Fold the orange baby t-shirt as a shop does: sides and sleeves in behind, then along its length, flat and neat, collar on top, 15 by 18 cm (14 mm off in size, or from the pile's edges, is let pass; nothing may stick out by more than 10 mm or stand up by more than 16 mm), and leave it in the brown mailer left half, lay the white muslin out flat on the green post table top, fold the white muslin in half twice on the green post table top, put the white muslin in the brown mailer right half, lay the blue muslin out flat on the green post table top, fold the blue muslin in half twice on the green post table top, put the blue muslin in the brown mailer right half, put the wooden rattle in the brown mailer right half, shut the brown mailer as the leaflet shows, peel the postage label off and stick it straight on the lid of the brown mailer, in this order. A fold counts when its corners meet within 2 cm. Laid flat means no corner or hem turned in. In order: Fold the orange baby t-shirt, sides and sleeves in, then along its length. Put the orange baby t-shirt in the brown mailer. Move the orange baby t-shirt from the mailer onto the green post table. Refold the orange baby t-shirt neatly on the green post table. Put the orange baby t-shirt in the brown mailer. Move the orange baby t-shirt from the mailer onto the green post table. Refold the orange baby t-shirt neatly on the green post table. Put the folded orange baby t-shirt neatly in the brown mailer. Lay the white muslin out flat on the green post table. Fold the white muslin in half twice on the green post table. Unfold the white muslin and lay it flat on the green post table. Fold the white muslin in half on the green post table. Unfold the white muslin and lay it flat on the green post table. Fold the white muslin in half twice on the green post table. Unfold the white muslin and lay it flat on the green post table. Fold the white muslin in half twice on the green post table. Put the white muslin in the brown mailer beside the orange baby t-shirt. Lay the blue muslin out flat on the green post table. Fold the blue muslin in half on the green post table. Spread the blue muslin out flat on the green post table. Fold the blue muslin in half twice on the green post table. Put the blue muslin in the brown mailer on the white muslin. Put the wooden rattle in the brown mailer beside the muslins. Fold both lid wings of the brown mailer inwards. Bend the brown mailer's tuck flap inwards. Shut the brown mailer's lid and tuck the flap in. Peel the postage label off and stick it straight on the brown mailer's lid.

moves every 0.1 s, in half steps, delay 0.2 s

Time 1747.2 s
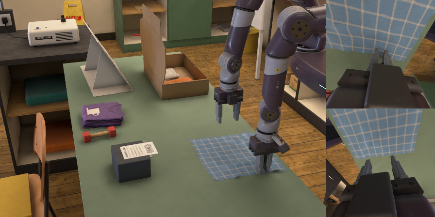C528 R561685574502600501403502475057e583563584 L584706523500600500597500523017e596580523

L502502498500500500505
hold
L502502498500500500505
hold
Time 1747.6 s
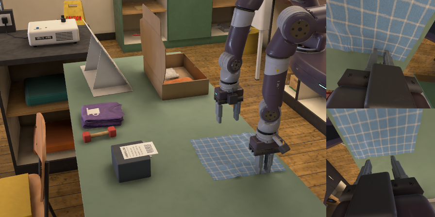C528 R561685574502600501403502475057e583563584 L584706523500600500597500523021e595580523

L504502497
hold
hold
L502502500
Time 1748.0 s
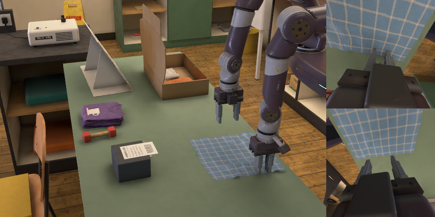C528 R561685574502600501403502475057e583563584 L584706522500600500597500523026e595580523

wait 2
L502494500
L502484500500500498503
L502474498
L500468498500500500510
L492466501
